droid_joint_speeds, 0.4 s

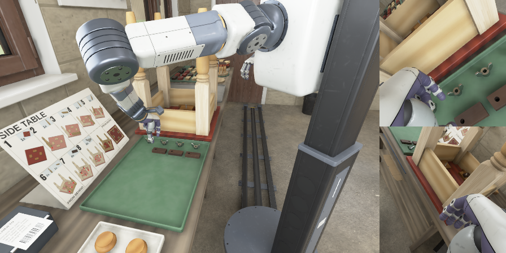R joints 30 49 -20 96 94 -91 -53, 477 -276 965, -12 7 -99, 17 98 5, 60, tips 15 9 124, 21 84 125, 4 85 126, -13 85 122, -28 87 109. L joints 38 87 -78 105 117 -25 -59, 385 394 832, -3 -1 -100, -66 75 1, 23, tips 15 -20 124, 15 -74 125, 6 -43 74, -10 -40 66, -22 -39 59. Torso joints 754. Base. Camera -342 644 1284, 76 -45 -47, -52 -85 -3

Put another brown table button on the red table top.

[0.00, 0.00, 0.00, 0.01, 0.00, 0.00, 0.00, 0.37, 0.000, 0.000, 0.000, 0.000, 0.000, 0.000, 0.000, 0.000, 0.000, 0.000, 0.000, 0.000, 0.000, 0.000, 0.000, -0.07, 0.03, -0.04, 0.02, 0.10, 0.14, -0.11, 0.76, 0.000, 0.000, 0.000, 0.000, 0.000, 0.000, 0.000, 0.000, 0.000, 0.000, 0.000, 0.000, 0.000, 0.000, 0.000, 0.000, 0.000, 0.000, 0.000]
